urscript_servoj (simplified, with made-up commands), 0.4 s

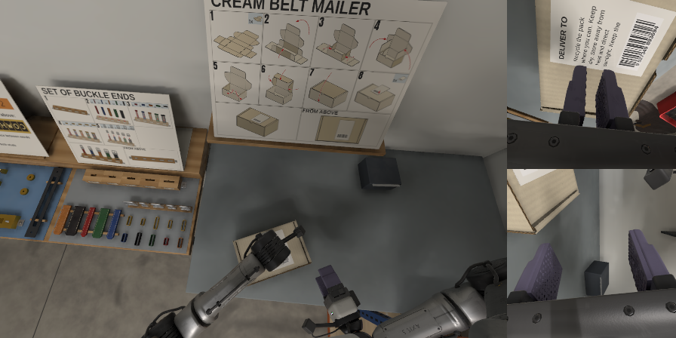R joints 13 52 -117 124 -77 -91 20, 138 -200 179, 92 18 -35, 35 7 94, 70. L joints 0 2 -58 107 1 -103 -21, 231 -57 129, 3 -3 -100, -98 -19 -2, 14. Torso joints 584. Base. Head -8 69. Camera 215 -8 887, 36 -5 -93, -14 -99 0
right: servoj([0.2260, 0.9057, -2.0421, 2.1623, -1.3413, -1.5876, 0.3519])
right: rq_move(65)
left: servoj([-0.0022, 0.0390, -1.0108, 1.8730, 0.0127, -1.7950, -0.3636])
left: rq_move(217)
set_torso([0.584])
set_base([0.000, 0.000, 0.0000])
set_head([-0.1397, 1.2000])

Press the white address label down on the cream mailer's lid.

right: servoj([0.2255, 0.9076, -2.0422, 2.1626, -1.3430, -1.5884, 0.3519])
left: servoj([0.0284, -0.0352, -1.0411, 1.6792, -0.0190, -1.7166, -0.3464])
left: rq_move(184)
set_base([0.000, 0.000, -0.0001])
